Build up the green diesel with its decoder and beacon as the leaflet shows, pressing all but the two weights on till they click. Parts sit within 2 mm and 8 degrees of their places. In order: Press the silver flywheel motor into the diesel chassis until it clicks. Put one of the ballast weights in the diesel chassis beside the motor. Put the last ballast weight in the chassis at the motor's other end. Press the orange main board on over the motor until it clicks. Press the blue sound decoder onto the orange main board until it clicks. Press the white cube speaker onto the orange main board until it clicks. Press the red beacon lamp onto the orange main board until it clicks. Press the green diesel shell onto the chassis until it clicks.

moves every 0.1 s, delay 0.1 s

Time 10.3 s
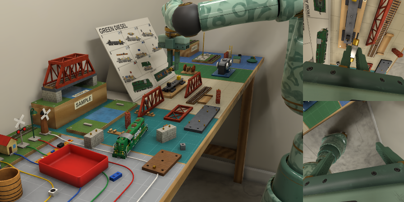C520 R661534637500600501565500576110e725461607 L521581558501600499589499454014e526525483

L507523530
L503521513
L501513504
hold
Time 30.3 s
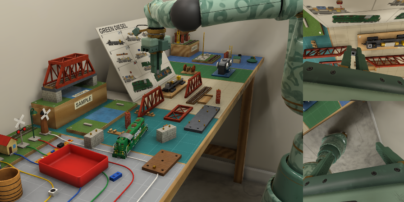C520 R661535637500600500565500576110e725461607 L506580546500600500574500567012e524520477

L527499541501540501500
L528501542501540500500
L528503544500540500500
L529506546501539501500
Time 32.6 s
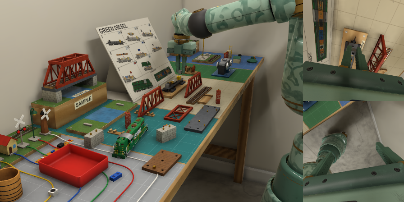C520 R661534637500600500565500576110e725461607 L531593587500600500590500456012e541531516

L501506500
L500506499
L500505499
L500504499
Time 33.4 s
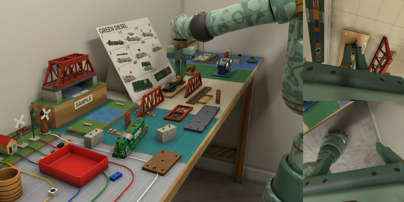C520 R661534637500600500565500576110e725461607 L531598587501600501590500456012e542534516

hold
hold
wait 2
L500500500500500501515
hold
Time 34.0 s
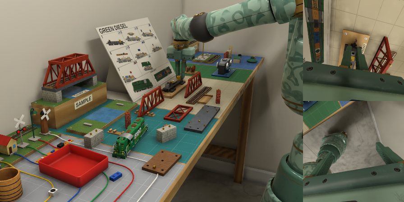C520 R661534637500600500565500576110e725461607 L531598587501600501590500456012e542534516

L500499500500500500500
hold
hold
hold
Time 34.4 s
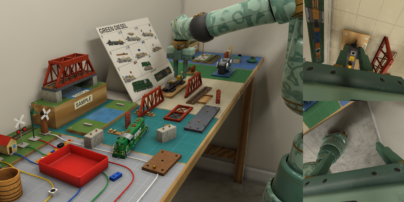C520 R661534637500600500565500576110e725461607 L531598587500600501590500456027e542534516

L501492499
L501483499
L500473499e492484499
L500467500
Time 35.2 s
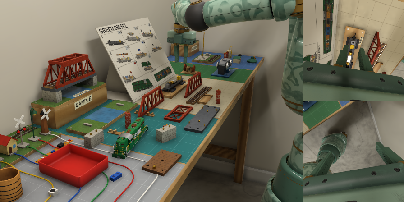C520 R661534637500600500565500576110e725461607 L531581587500600501590500456027e538525514

hold
hold
hold
B501508500
B504522499
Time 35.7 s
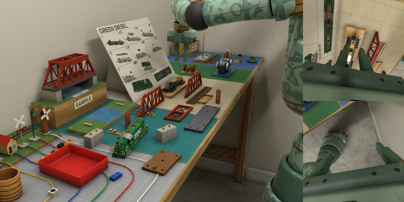C520 R661534637500600500565500576110e725461607 L531580587500600501590500456027e538524514

B506536499
B508547499
B509554499
B509556498
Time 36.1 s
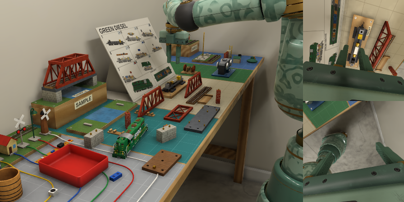C520 R650534628499600500565500576110e714461598 L520580578500600501590500456027e527524505

B508553498
B507545498
B505533499
B503519500
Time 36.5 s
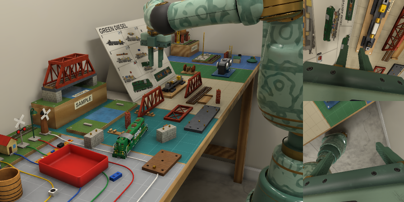C520 R633534612500600501565500576110e697461582 L502580563501600501590500455027e509524491

hold
hold
hold
L500500499
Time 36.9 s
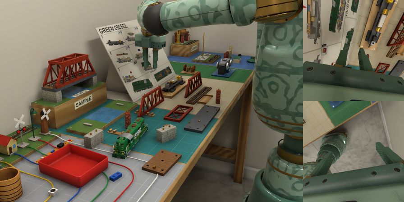C520 R630535609500600501565500576110e693461579 L499580560500600501589500455027e505524488

hold
hold
hold
L496499491500500500497
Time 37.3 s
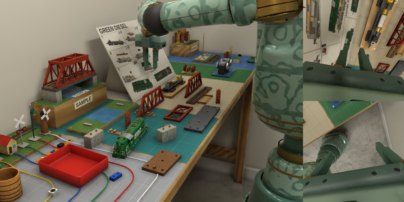C520 R629534609500600501565500576110e693461579 L499580560500600501590500455027e505525488

L489499481
L482500469
L477500459
L474499453
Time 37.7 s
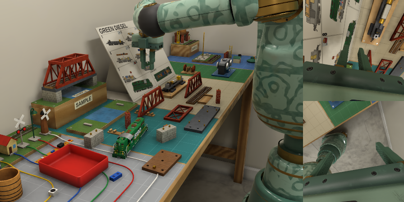C520 R630534609500600500565500576110e693461579 L495580552500600501590500455024e501525480

L472499450
L472499449
L471500448
L471500449
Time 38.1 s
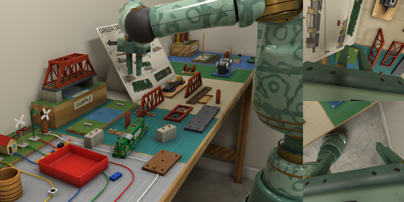C520 R630534609500600500565500576110e693461579 L483580531500600501589500455024e494525459

L472499449
L472499449499500501500
L471499449
L471500449
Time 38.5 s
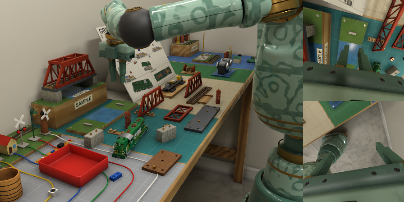C520 R630534609500600500565500576110e693461579 L470580508500600501589500455024e492525439

L471500449500499500500
L472500449
L471499449
L471500449
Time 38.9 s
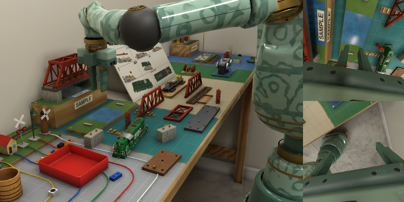C520 R630534609500600500565500576110e693461579 L458580485500600501590500456024e495523423

L471502449
L472506449499500501500
L472510451
L475518457
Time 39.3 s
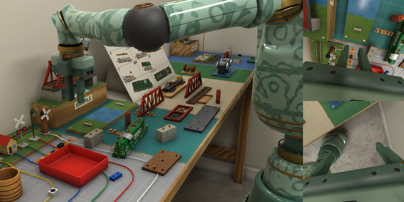C520 R630534609500600500565500576110e693461579 L445581463500600501590500456024e498521413

L480524466
L488526479
L495522491
L499513498
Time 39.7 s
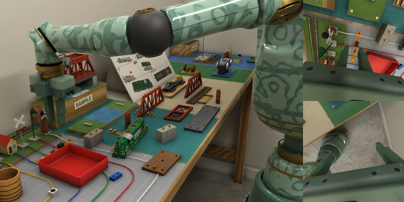C520 R630534609500600500565500576110e693461579 L437590447500600500590500456024e499524412

hold
hold
hold
L506502496500498500500
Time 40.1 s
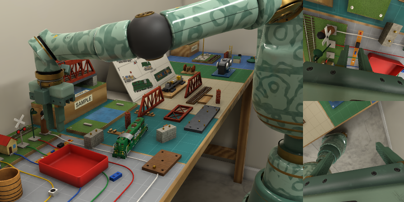C520 R630534609500600501565500576110e693461579 L436594447500600500590500456024e499525413

L511505492
L508514494500499500500
L502523498
L500522500
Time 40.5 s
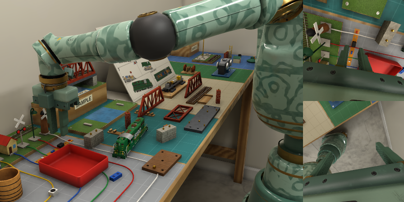C520 R630534609500600501565500576110e693461579 L439597444500600500591500458024e500525410

L500516500
L500509500
L501504500
hold
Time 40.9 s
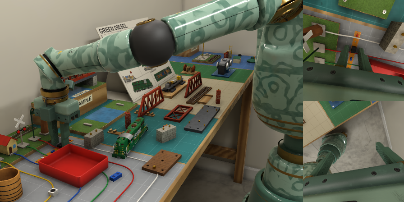C520 R630534609500600500565500576110e693461579 L439604444500600500591500458024e500528412

L500500500
L500500500500499500476
hold
L500500500500500500500
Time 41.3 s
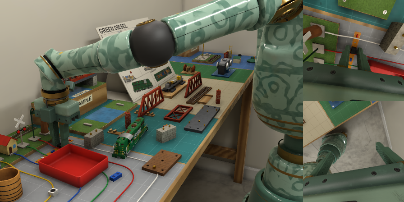C520 R630534609500600501565500576110e693461579 L439605444500600500591500458011e500529412

hold
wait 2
L498499495
L496498491
L496498490
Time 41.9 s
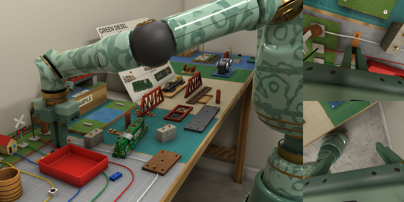C520 R630534609500600500565500576110e693461579 L439605444500600500591500458011e500529412

L496498491
L498497494
L499495499
L500496500
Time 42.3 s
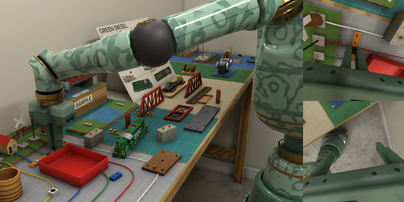C520 R630534609500600501565500576110e693461579 L437604440500600500591500458011e500528412

hold
hold
hold
L500489500
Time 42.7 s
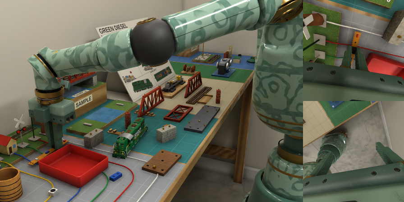C520 R630534609500600501565500576110e693461579 L437603440500600500591500458011e500528412

L501477501
L504464504
L508456510
L518460525e501483492
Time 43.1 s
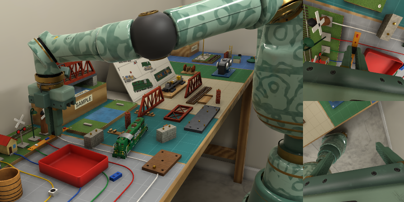C520 R630534609500600501565500576110e693461579 L438591442499600500591500458011e501524409

L527470539e499489498
L532482547e497496504
L534490551
L535495552500501499500
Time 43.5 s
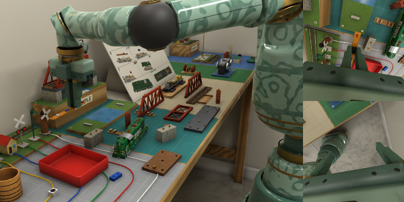C520 R630535609500600500565500576110e693461579 L449580459499600500591501458011e501519407

L535498552
L534500552
L535500551
L534499551
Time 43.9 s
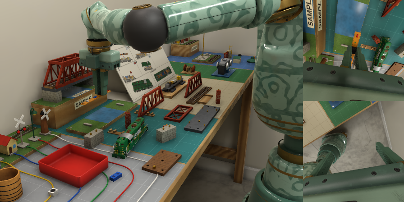C520 R630534609500600501565500576110e693461579 L464580482499600499591500458011e497522416

L534500551
L535500551
L534499550500501499500
L534499551
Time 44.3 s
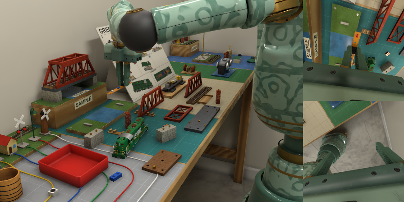C520 R630534609500600501565500576110e693461579 L479580505499600499591500457011e493525432

L534500551
L533499550
L533499550
L534499550
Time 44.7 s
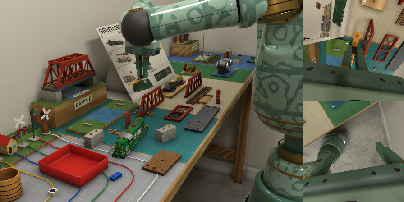C520 R630534609500600501565500576110e693461579 L493580527500600499590500457011e493526453

L535499551
L534500551
L534500550
L534501550501501500500
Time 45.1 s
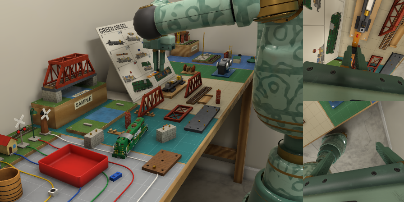C520 R630534609500600501565500576110e693461579 L508580550500600499590500457011e499526476

L533504550
L531510548
L527515541
L518519528
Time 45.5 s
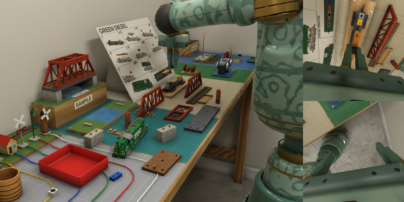C520 R630534609500600501565500576110e693461579 L522583572500600499590500456011e514526498

L509519514
L503512505
hold
hold
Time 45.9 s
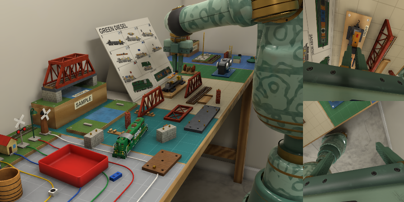C520 R630534609500600501565500576110e693461579 L526589577499600500590500456011e524528506

hold
L503503508501500499500
L506505516
L505505512501500500500
L503504504
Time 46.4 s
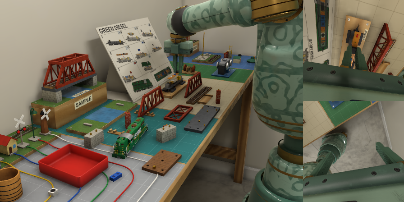C520 R630534609500600501565500576110e693461579 L527590581501600500590499456011e528528509

L500505500
L499505499
L500504500
L501503500
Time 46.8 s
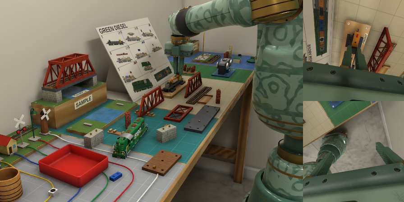C520 R630534609500600501565500576110e693461579 L528593582500600501590500456011e530529510

L501503499
L500504499
hold
hold
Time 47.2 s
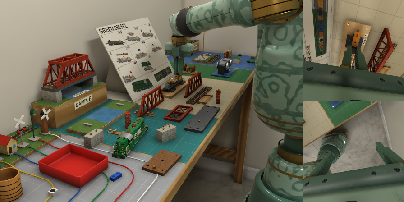C520 R630534609500600501565500576110e693461579 L528593582500600502590501456011e530529510

hold
L500498499
L500492499
L500492499
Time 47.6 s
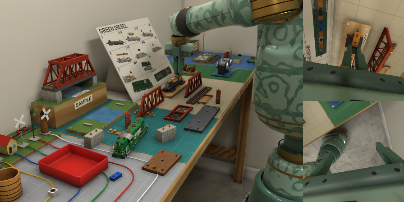C520 R630535609500600500565500576110e693461579 L528593582500600501590500456011e530529510

L501496499
hold
hold
L495500491
L491501483
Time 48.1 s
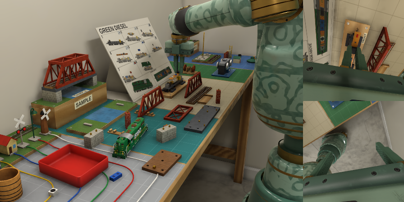C520 R630534609500600500565500576110e693461579 L528591582500600501590500456011e529528509

L493502487
L498502495
L501503500
L501504500
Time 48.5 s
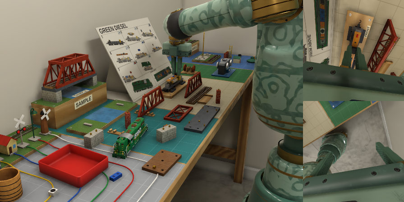C520 R629534609500600501565500576110e693461579 L526592577500600501590500456011e523530505

L500504500
L499503499
L500502500
L500502500
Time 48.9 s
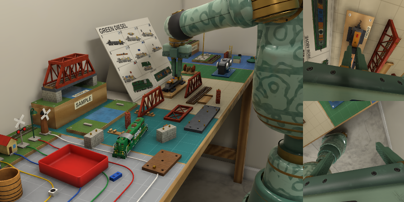C520 R630534609500600501565500576110e693461579 L526594577501600501590500456011e524531505

L500502500
hold
hold
L500506500
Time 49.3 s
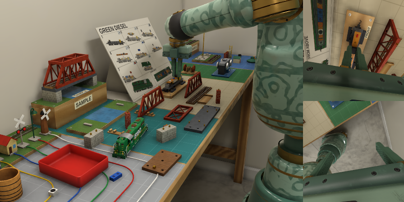C520 R630534609500600501565500576110e693461579 L526594577500600501590500456011e525531505

L500510500
L500512500
L500513500
hold
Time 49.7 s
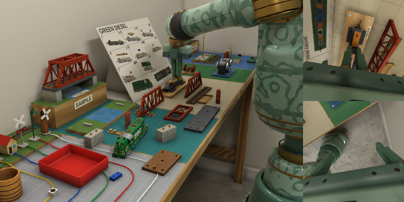C520 R630534609499600501565500576110e693461579 L526594577500600501590501456011e525531505

hold
L500508499
L500502499
L500499499
L500497499
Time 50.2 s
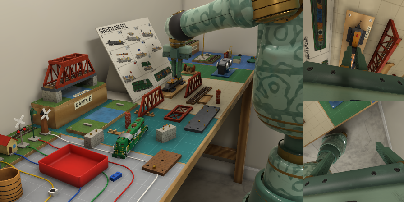C520 R630535609500600500565500576110e693461579 L526594577500600501590500456011e524532505

L500496500
hold
hold
hold
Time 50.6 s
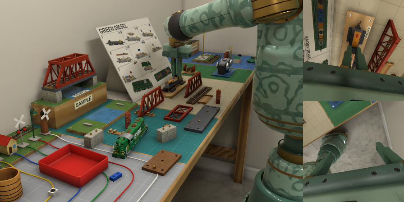C520 R630534609500600501565500576110e693461579 L526594577500600501590500456011e524531505

L501500499
L501501499500500500513
hold
L500500499
hold
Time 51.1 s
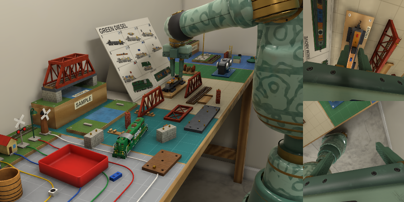C520 R630534609500600500565500576110e693461579 L526594577501600501590500456024e524532505

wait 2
L500491497500500500503
L499481493
L495474481501496500500
L491472467501491500500
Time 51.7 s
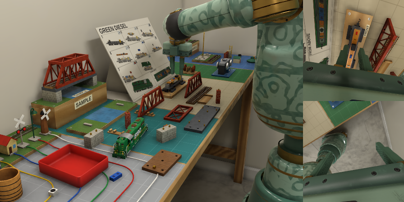C520 R630534609500600500565500576110e693461579 L526590576500600501590500456027e521530503

L488477454501484499500
L486485447501479498500
L485493443501476498500
L485497443501475499500
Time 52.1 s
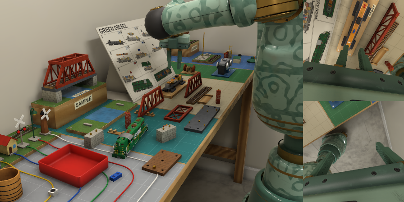C520 R630534609500600500565500576110e693461579 L521580558500600505597501477027e504527485

L485499443501473499500
L485500442501471499500
L485501443501469499500
L484501442501468500500
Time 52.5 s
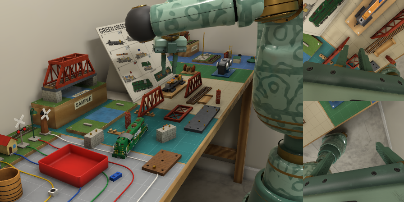C520 R630534609500600500565500576110e693461579 L514579533498600508598501517027e494525460

L484500443502467500500
L485500443502467500500
L484501442501466501500
L484501442501465502500
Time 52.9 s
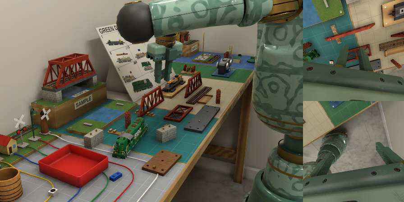C520 R630534609500600500565500576110e693461579 L508579508493599509579500562027e492521434

L484500442501465502500
L484500441501465502500
L483501441500466502500
L484501442500466502500
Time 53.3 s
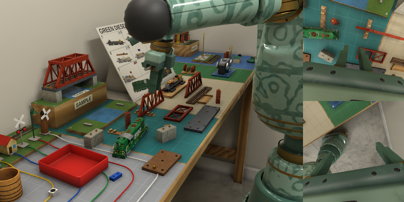C520 R630534609500600500565500576110e693461579 L501579483485599506536500593027e500516408

L484500442500466502500
L485500442500468502500
L484500441499469503500
L484500441498470503500
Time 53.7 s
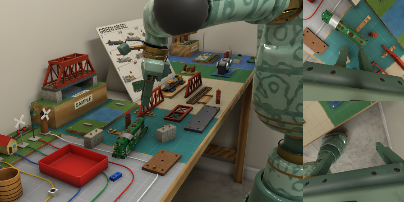C520 R630534609500600500565500576110e693461579 L494579457481598498486499599027e514509388

L485501442499471502500
L486503443499473501500e532488479
L485507443498475502500e527492484
L486513446498477502500e521496489
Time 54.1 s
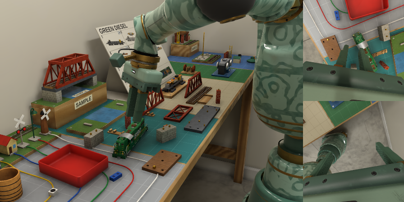C520 R630534609500600500565500576110e693461579 L488580431481597488445500583027e529502377

L489523455499481501500
L491530466499485501500
L495528480499491501500
L499523493
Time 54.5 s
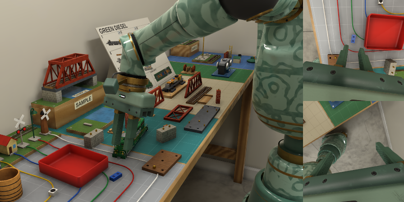C520 R630534609500600501565500576110e693461579 L483590411484597480423500563027e534501374

L500513500
hold
hold
hold
